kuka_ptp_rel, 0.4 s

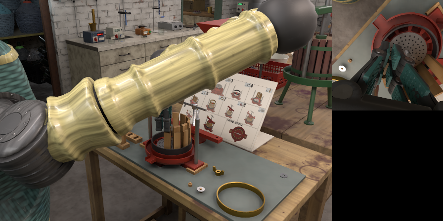R joints 122 42 55 122 -76 -68 -38, 618 -140 172, 1 0 -100, 95 31 1, 6. Torso joints 632. Base. Camera -211 -692 652, 77 50 -39, 55 -84 0

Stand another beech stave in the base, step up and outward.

GRIP(21.1)
